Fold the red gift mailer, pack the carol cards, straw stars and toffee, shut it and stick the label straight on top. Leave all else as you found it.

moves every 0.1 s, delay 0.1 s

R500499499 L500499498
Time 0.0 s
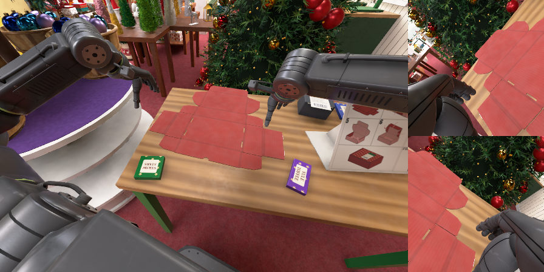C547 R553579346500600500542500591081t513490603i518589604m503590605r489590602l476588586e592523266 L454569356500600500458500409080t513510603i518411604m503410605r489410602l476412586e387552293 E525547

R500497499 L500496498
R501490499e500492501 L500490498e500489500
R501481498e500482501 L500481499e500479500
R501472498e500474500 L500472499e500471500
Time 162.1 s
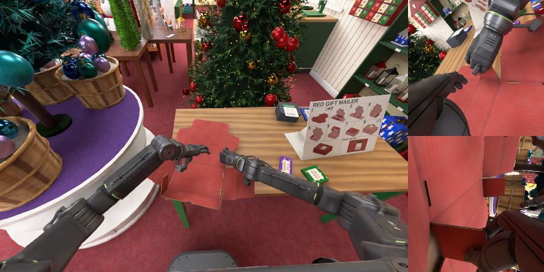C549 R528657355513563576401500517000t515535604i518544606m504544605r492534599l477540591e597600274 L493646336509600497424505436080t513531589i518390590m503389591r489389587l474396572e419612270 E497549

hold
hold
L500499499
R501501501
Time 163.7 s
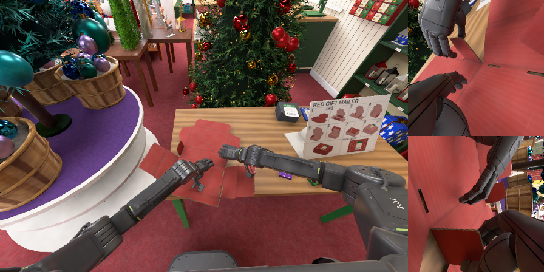C549 R528657355509583556401500516024t513522604i518559605m504557605r490556602l476557591e598583288 L499670332502600501438502422080t513531589i518390590m503389591r489389587l474395571e430620262 E497549

R501495498476502503500
R502495500477503503500e483466526 L499501499
R501495500478502503500e487486514
R498495498477502504500e490505505
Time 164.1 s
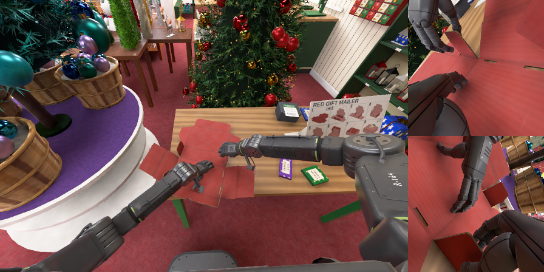C549 R529657354507595531402501519023t512521605i518558605m504557605r490557602l477560591e593571297 L499672332502600501438502422080t513531589i518390590m503389591r489389587l474395571e431621261 E497549

R497495497477501505500e489513503
R498496497477501505500
R498497498477501505500
R498498498477502504500
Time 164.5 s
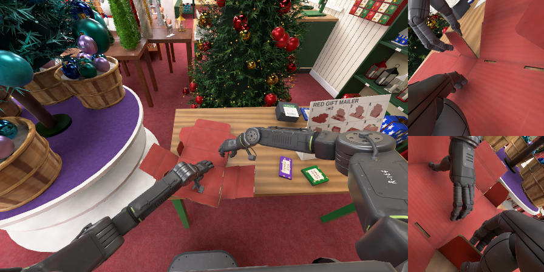C549 R528656353502600504402501520023t512521605i518558605m504557605r490557602l477560591e589575298 L499672332502600501438502422080t513531589i518390590m503389591r489389587l474395571e430621261 E497549

R498498498477502504500
R499498498478502504500
R499499497478501504500
R499499497478501503500
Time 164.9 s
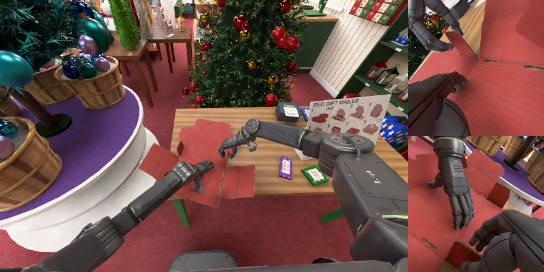C549 R528655351497597477402502521023t512521605i518558605m504557605r490557602l477560591e581580301 L499672332502600501438502422080t513531589i518390590m503389591r489389587l474395571e430621261 E497549

R498499498479501503500
R498499497485501502500
hold
hold
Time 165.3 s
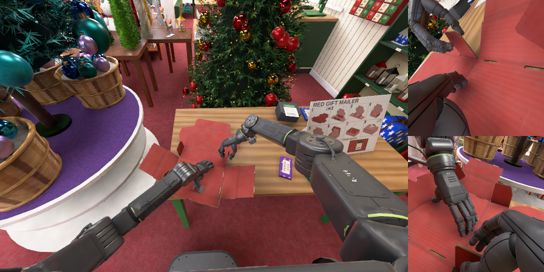C549 R527655350493589456402503522023t512521605i518558605m504557605r490557602l477560591e570583303 L499672332502600501438502422080t513532589i518390590m503389591r489389587l474395571e431621261 E497549

hold
hold
R500499498500501500500t500504499i500498500m500498500r500497500l500497500
R500499498500502500500t500506499i500496500m500496500r500495500l500495500
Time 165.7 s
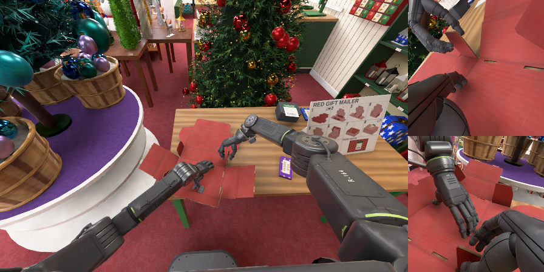C549 R527655350493589455402503522023t512521605i518558605m504557605r490557602l477560591e570583303 L499672332502600501438502422080t513531589i518390590m503389591r489389587l474395571e430621261 E497549

R500499497t500505500i500496500l500495500
R500500496500502500500i500496500m500496500r500495500l500495500
Rt500503500i500496500m500496500r500495500l500495500
Rt500504500i500496500m500496500r500495500l500495500
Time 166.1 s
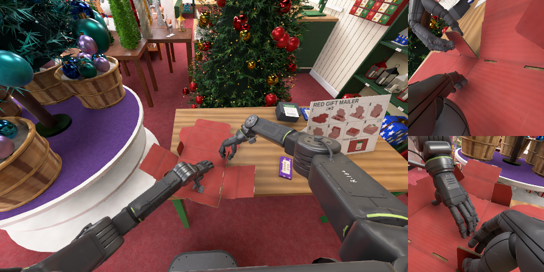C549 R527655349492589455403503524013t513527604i518553605m504553605r490551602l476553592e572583302 L499672332502600501438502422080t513531589i518390590m503389591r489389587l474395571e430621261 E497549

Rt500504500i500496500m500496500r500495500l500495500
Rt500504500i500496500m500496500r500495500l501495500
Rt500504500i500495500m500496500r500495500l501495500
Rt500505500i500495500m500496500
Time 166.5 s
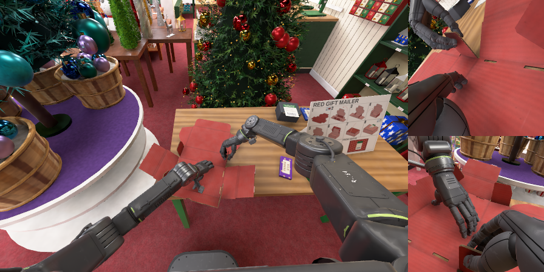C549 R527655349491589455403503524004t513531605i518548605m504547605r490545602l477547592e572583302 L499672332502600501438502422080t513531589i518390590m503389591r489389587l474395571e430621261 E497549

Rt500499500i500495500m500496500r500500499l500498500
Rt501508497i499496498m500499499r500498499l500497500
Rt503526488i499489494m500495497r500496498l500498500
R500499498501500499500t506539476i498482490m500492495r501495498
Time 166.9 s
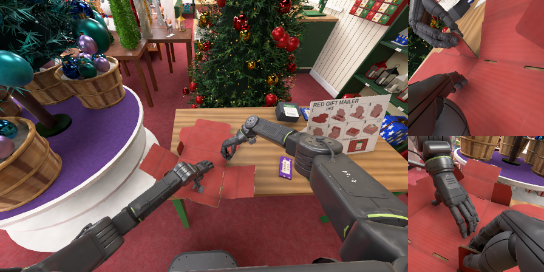C549 R527655349491589455403503524000t513532605i517544605m504545605r490544602l477543592e572583302 L499672332502600501438502422080t513531589i518390590m503389591r489389587l474395571e430621261 E497549

R499498495506500498500t507541471i498479488m501490494r501494497l501497499
R498497491512500497500t506539472i498477487m501489494r501493497e531487495
R498496488517500496500i497476486e539482492
R497496486519500496500t505538473l501497499
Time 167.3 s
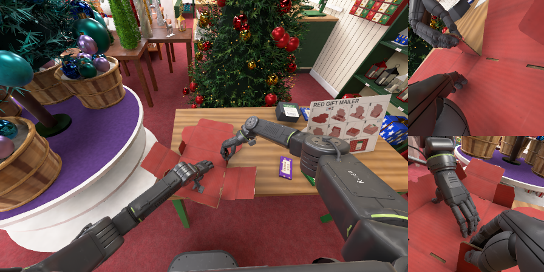C549 R527655348494592462403504524000t514536604i518545605m507544604r489543602l477542592e581580301 L499672332502600501438502422080t513532589i518390590m503389591r489389587l474395571e431621261 E497549

R497497485519500496500
R496498485519499496500
R496498486519499496500
R496499486519499495500
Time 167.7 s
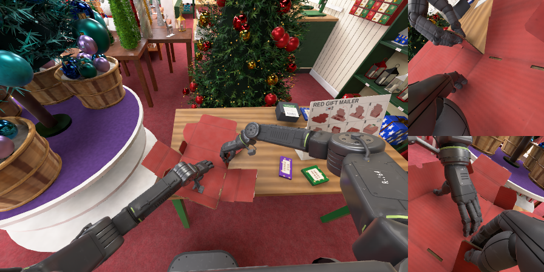C549 R526655344499599484403503525000t515536604i518545605m507544605r489542602l477541591e591574298 L499672332502600501438502422080t513532589i518390590m503389591r489389587l474395571e430621261 E497549

R496500487519500495500m498489493l502499499e509478501
R496501487519500495500
R496502486518499496500e503481503
R496504484518498496500t504537473m503491495r501494497l502499499e507501495
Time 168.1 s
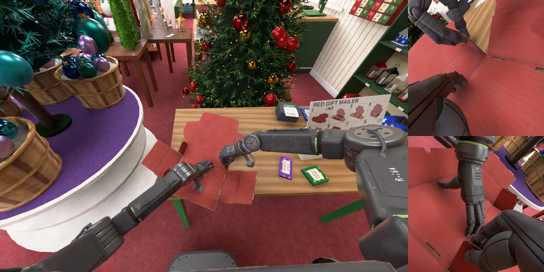C549 R525655341506600507403504525000t514536604i518545605m501543604r489542602l477541591e593566298 L499672332502600501438502422080t513532589i518390590m503389591r489389587l474395571e430621261 E497549

R495506484518498496500e514522484
R496506487518499496500e516533478
R499505492513501497500t503537474i498474485l501500500e511527483
R501504497
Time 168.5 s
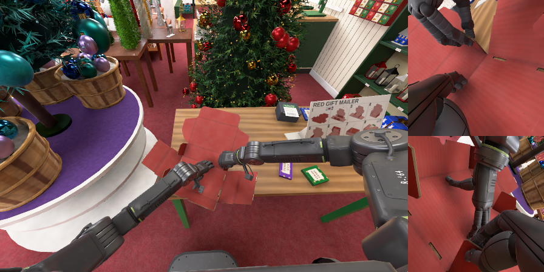C549 R524656337509596527403503523000t514536603i518546605m503544604r489541602l478541591e598573293 L499672332502600501438502422080t513532589i518390590m503390591r489389587l474395571e430621261 E497549

R501503499503501499500
R501503500
hold
Rt503536475i498474484m501489494r502494497l500499500
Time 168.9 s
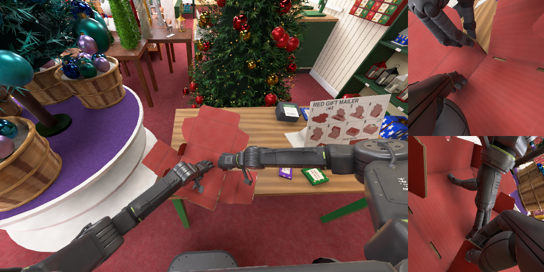C549 R524656337510595530403503524000t514536603i517546605m503544605r489542602l478542591e599574292 L499672332502600501438502422080t513532589i518390590m504390591r489389587l474395571e430621262 E497549

R501504499
R500506494500502499500
R498509489501503499500
R499510486502504498500
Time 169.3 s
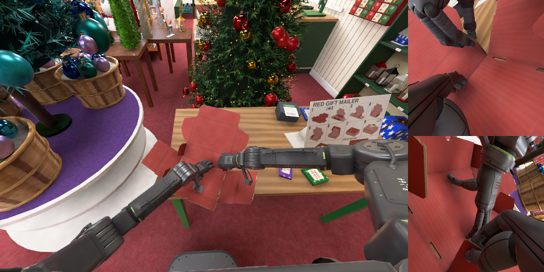C549 R523656336510595531403502525000t514536603i518546605m505544605r490541602l477542591e599575291 L499672332502600501438502422080t513532589i518390590m504390591r490389587l474395571e430621261 E497549

R500511487503505498500 L500498499
R501511488505505498500t502536475r500496498l500499499 L499491498
R501511489506505498500 L497480496499499500500
R501512489507505497500 L493466494499498500500
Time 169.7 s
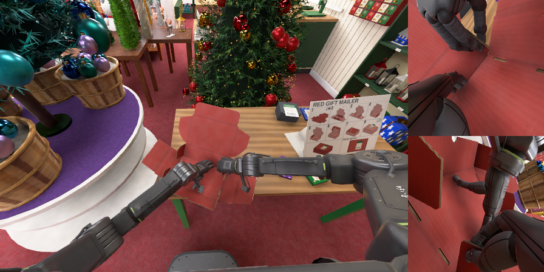C549 R523658332513593535404503529000t514536603i518545605m505544604r490542601l477541591e601582287 L499670332502600501438502422080t513532589i518390590m503390591r490389588l474395571e430621261 E497549

R501512489508505496500 L488458493499496500500
R502512490510505495500 L477460497499494501500
R502512491511505496500i498475485m499490494r501494497l501500500 L466467502498491501500
R501513491508504497500 L457473506498489502500
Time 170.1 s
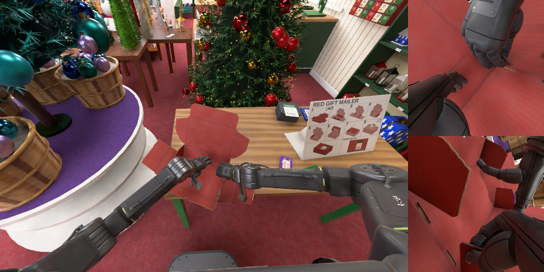C549 R522661330519588544406503534000t513535604i518544605m505543604r489542602l477542591e600589282 L494657331502600500442501418080t513532589i518390590m503389591r490389587l474395571e423619261 E497549

R501513493 L452477507498487503500
R500513494 L450478507499487504500
R501513495 L449479507499486504500
R501514495 L449478506499486504500
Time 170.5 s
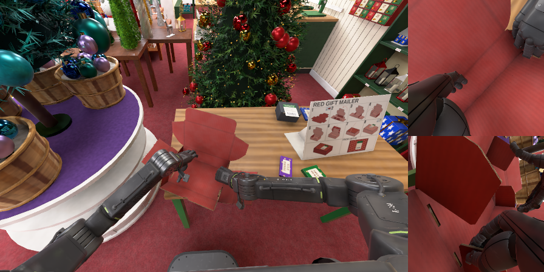C549 R522663328521584549407502536000t512535604i517544605m507543604r489542601l478542591e600593280 L477649333499600499455498411080t513532589i518390590m503389591r489389587l474395571e415616259 E497549

R502513495 L452479505499487504500e473484499
R502510496 L466485503500491503500e478486501
L483492501
hold
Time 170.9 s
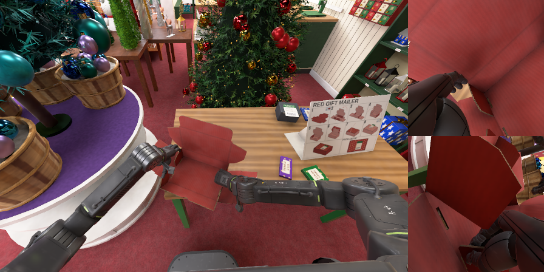C549 R522666327521584549407502536000t511535604i517544605m507544604r489542601l478542591e599594279 L464643335496600498467497406080t513532589i518390590m503389591r489389587l474395571e409613258 E497549

R503505499t506538474m498489494
L500499499
Ri498476486m499490496
Rm502493497l500499500
